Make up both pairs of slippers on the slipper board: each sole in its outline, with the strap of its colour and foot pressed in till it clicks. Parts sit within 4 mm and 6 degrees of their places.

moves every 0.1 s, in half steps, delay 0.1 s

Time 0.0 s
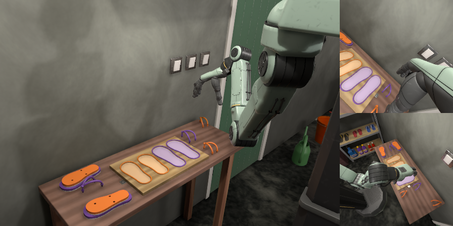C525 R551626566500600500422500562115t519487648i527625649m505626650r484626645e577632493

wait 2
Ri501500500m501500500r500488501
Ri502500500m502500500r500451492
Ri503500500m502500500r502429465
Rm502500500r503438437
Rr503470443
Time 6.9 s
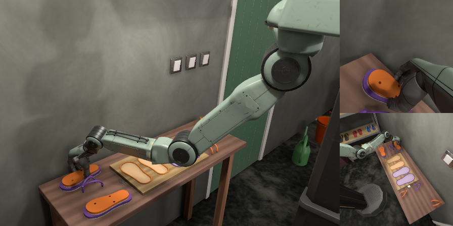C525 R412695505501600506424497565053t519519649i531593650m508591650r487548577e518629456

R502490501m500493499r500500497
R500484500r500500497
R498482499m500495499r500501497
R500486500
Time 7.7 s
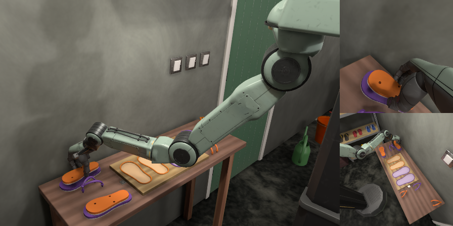C525 R413691505501600506424497565050t520520649i530590650m508588650r487550570e519629456

R500496500
R500482500r500501499e500482500
R500468500e500466500
R500464500e500462500
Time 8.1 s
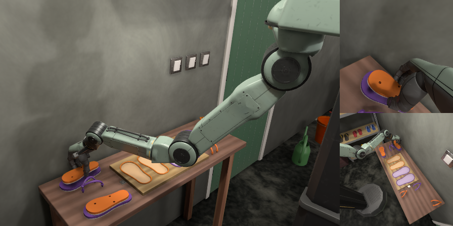C525 R413690505501600506424497565049t520521649i530590650m508588650r486551568e519628456

R503474500e500472500
hold
hold
hold
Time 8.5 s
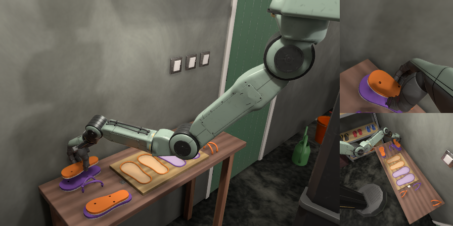C525 R413684505501600506424497565049t520521649i530590650m508588650r486551567e519622456

hold
R500496500
R500486500
R502476501500502500500
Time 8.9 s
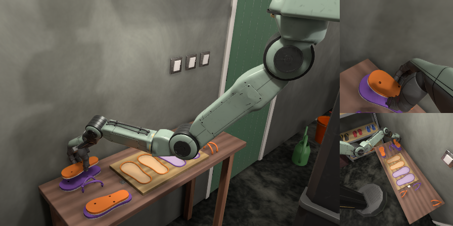C525 R413684505501600506424497565049t520521649i530590650m508588650r486551567e519622456

R522474508500512500500
R545478514500524500500
R563486518500536500500
R570496522500546500500
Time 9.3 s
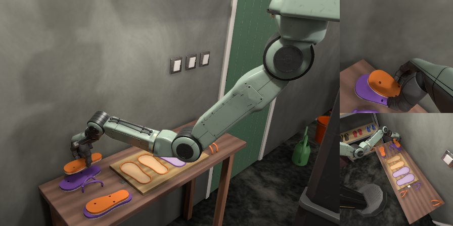C525 R418679507501600506431497572049t520521649i530590650m508588650r486551567e522624455

R575504523500552497500
R573506525500552497500
R573506525501550498500
R576508524501552498500
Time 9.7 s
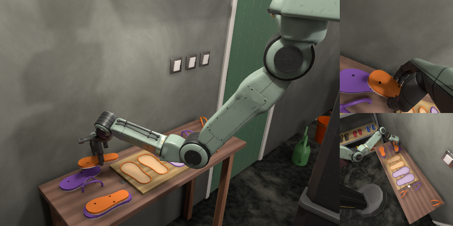C525 R433679512503600504462497592049t520521649i530590650m508588650r486551567e528629453

R576506524500552497500
R575506526500552497500
R573506525500550497500
R576506524500552497500
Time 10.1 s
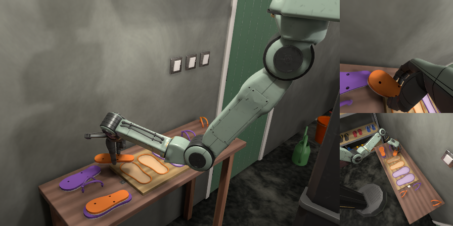C525 R450680517504600503500497600049t520521649i530590650m508588650r486551567e532630453

R576506524500552497500
R575506526501552498500
R575506526501552498500
R576508524500550497500
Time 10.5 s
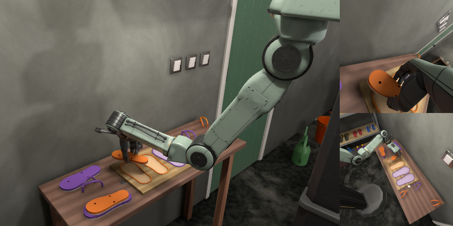C525 R466682522505600501538498592049t520521649i530590650m508588650r486551567e534631455

R579512527500546497500
R581516528500542497500
R569522521500530497500
R551528514498516499500
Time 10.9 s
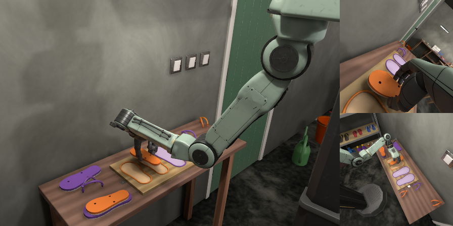C525 R484684528505600499568497574049t520521649i530590650m508588650r486551567e537631459

R528524507
R509514505501500498500
R500506500
R498502499
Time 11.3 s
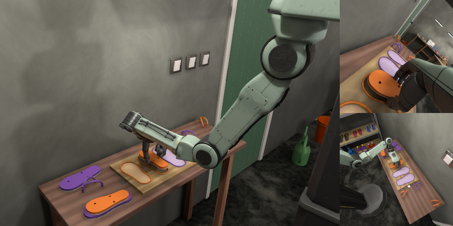C525 R491689530506600498573497569049t520521649i530590650m508588650r486551567e540633460

hold
R500500500
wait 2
R500508500500502503500
R500516503
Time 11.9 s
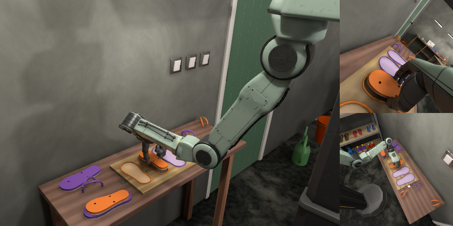C525 R491690530506600498572497569049t520521649i530590650m508588650r486551567e540633459

R500516503
R500512500499500502500
R500508500
R500506500
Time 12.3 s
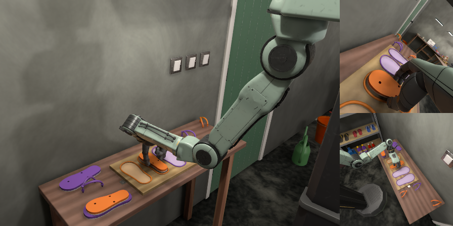C525 R491693530505600498573498568049t520521649i530590650m508588650r486551567e540633460

hold
hold
Rt500505500i500498500m500498500
Rt500499500i500500501m500499500
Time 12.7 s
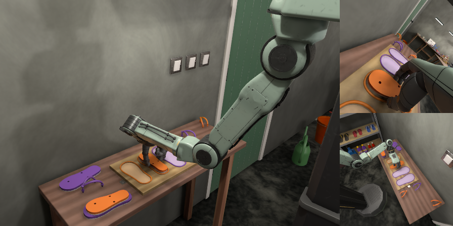C525 R491693531504600498573498568049t520521649i530590650m508588650r486551567e540633460

Ri500501500m500501500
hold
Rt500500499i500501500m500502500
Rt500499500i500501500
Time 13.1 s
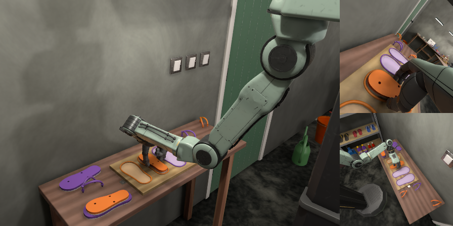C525 R491693530504600498573498568053t520518649i530592650m508589650r486551567e540633460

Rt500496500i500505500m500506500r500500501
Rt500492500i500508500m500512500r500498506
Rt500490500i500510500m500517500r500499506
Ri500508500m500511500r500499506
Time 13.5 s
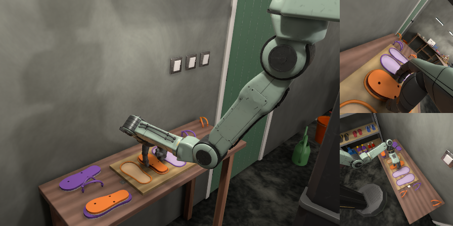C525 R491694530504600498573498568066t519513649i530598650m508598650r487550571e540633460

Rt500496500m500504500r500499506
Rr500499506
R500492500
R500480500
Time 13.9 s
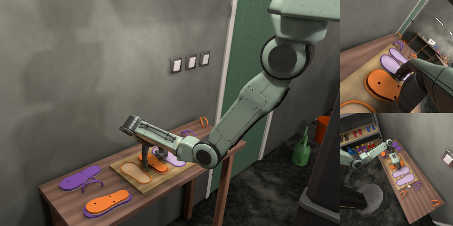C525 R491693530504600498573498568078t519507649i531604650m508605650r487549578e540633460

R493470486502494501500
R480470465502480501500
R468476445502464501500r500499501
R460484433502454501500
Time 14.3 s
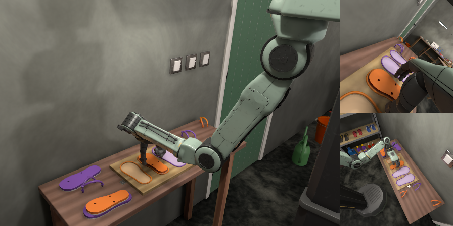C525 R487687526504600499566498576078t519507649i531604650m508605650r487549579e542634457

R456492427503450503500
R455496426502448504500
R455498426500448503500
R454496428500448503500
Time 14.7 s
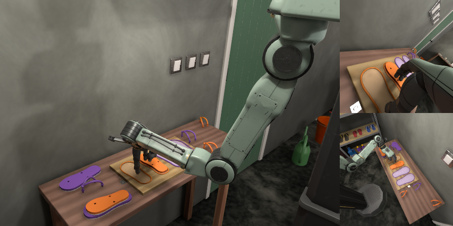C525 R478685509502600502532498595078t519507649i531604650m508605650r487548580e549638447

R455496429499446504500
R456498427499446504500
R456498427499448504500
R456496427498448506500
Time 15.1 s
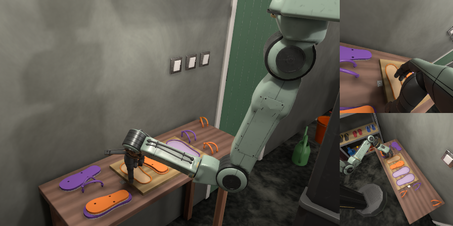C525 R468685493499600503492497600078t519507649i531604650m508605650r487548580e557641441

R454498428498448506500
R454498428498448506500
R454502428497454503500
R454510428497462503500
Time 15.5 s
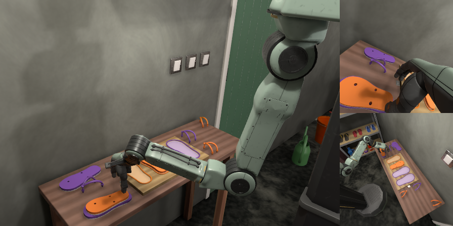C525 R458684477495600501454497589078t519507649i530604650m508605650r487548580e562642438

R462516440497476503500
R477522462497488503500
R488522483
R497516495
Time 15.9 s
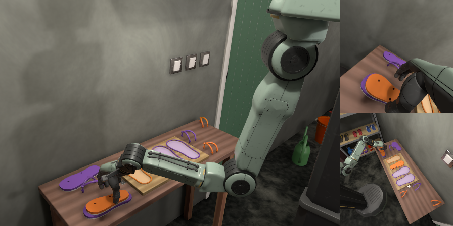C525 R450688466494600500440497580078t519507649i531604650m508605650r487548580e561641437

R500508500
hold
hold
hold
R499510502t500503500i500498500m500496500
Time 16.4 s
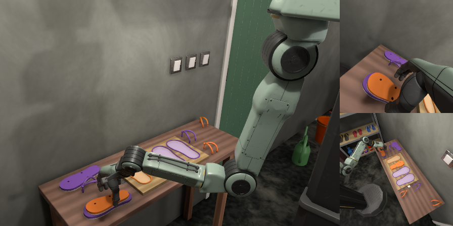C525 R450689466494600499441497580078t519507649i530604650m508605650r487548580e561641437

R499520502t500504500i500497500
R502524501
R502522501i500500499r500500499
R500516500t500506500i500498500m500497500r500501497
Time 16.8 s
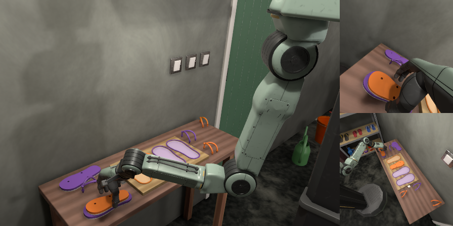C525 R450693466494600499441497580072t519510649i530602650m508601650r487548580e561641437

R500508500t500499500i500501500m500499500r500501500
Rt500499500i500499500m500501500r500500501
Rt500498500
R500500500m500501500
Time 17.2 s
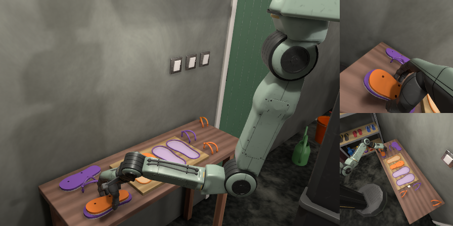C525 R450695466494600499441497580070t519512649i530602650m508600650r487549579e561641437

hold
Rt500501500i500498500m500498500
Rt500505500i500495500m500495500
Rt500508500i500491500m500492500
Rt500511500i500490500m500490500
Rt500511500i500493500m500489500
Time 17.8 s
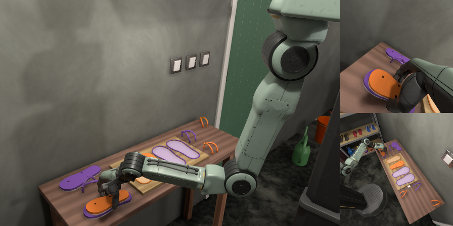C525 R450695466494600499441497580059t519517649i530595650m508595650r487548580e561641437

Rt500498500i500502500m500488500
Rt501500500i500499500m500499500
Rt501504499i500497500m500500499r500500499
Rt500512498i500494499m500500498r500500496
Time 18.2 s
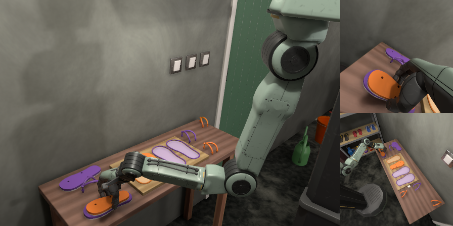C525 R450695466494600499441497580056t520516649i531594650m508588651r487548580e561641437

Rt500512498m500497498
R500498500t500510499r500500496
R500488500t501510499i499493499m499494499r500500497
R503478503500504500500r500500497
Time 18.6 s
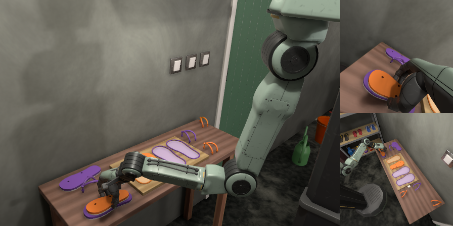C525 R450695466494600499441497580052t519520648i531593650m509589649r487548576e561641437

R517472514500520500500r500500497
R532472527500534500500r500501497
R542478535501544498500
R545486540500552497500i500495500m500497499r500501497
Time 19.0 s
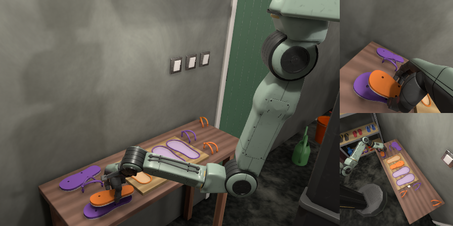C525 R455689470493600500456497590050t519520648i530591649m508587649r487549572e562642437

R541490545500554500500
R538492548501554498500t500509499r500501497
R533492551501554498500
R528492554501554498500
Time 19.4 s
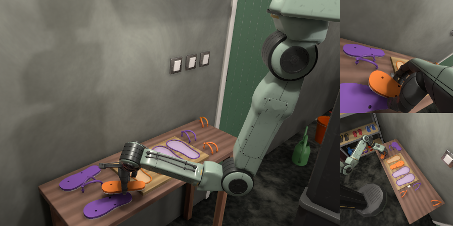C525 R464687480494600503495497600050t519520648i531591650m508587649r487550569e559641437

R524494559500556497500r500502499
R517494561500556497500
R514494561501554498500
R511496561501552498500
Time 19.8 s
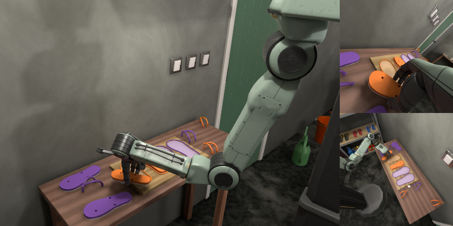C525 R469686493496600504537497593050t519521648i531591650m508587649r486552567e549639441

R509498565500552500500
R507502566500550500500
R505510559501536498500
R504518548501520498500
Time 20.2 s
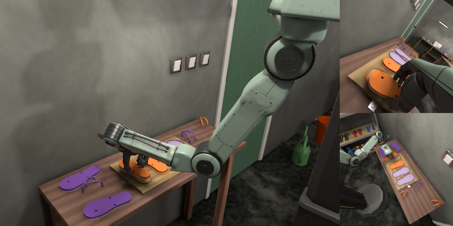C525 R471686507498600506569497573049t519521648i531591650m508587649r486552567e537634449

R504516527500510500500
R501510508
R500506500
Rt501510499i499494499m500495499
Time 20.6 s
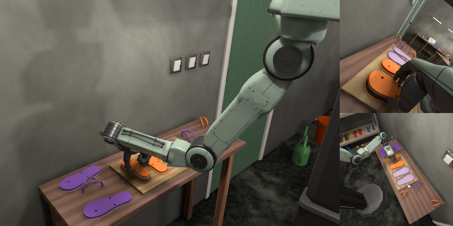C525 R472689512499600506573497568049t519521648i531591650m508587649r486552567e533631453

R500500500
hold
hold
R500508500502500501500
R502516501503502503500
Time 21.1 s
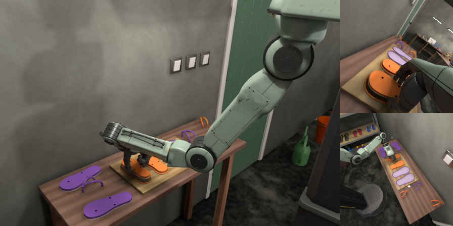C525 R472689512498600506573497568049t519521648i530590650m508587649r486552567e533631453

R502518501503504503500
R500514500
R500510500502502501500
hold
